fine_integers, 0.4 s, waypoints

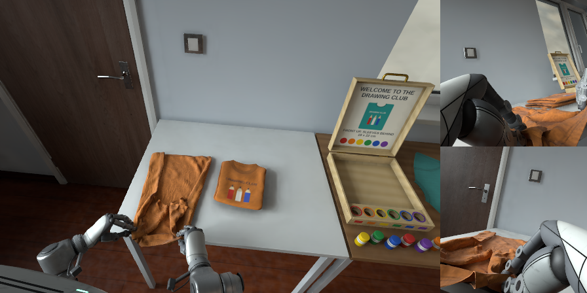R 442 -21 35, 44 51 -74, 85 3 53, 0, tips 17 41 135, 25 54 136, 8 54 137, -11 51 132. L 442 160 35, 39 -70 -60, -71 19 -68, 0, tips 17 -41 136, 25 -54 136, 3 -50 135, -12 -50 131. Base. Camera 68 -180 863, 71 7 -70, 14 -99 4
44218,-2072,3460,18630,22424,11269,0,1687,4068,13469,2467,5410,13565,826,5390,13669,-1110,5140,13155,44186,15977,3515,14166,-24109,13887,0,1676,-4051,13557,2532,-5408,13567,348,-5034,13471,-1150,-5045,13103,0,0,0

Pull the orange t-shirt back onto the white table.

44260,-2095,3482,18626,22427,11267,3449,1291,1889,13462,2503,8075,13586,664,8311,13735,-1126,8058,13271,44290,15968,3611,14163,-24113,13887,3270,1293,-1940,13424,2619,-8049,13613,606,-7982,13694,-1152,-8099,13216,19,-1,-1
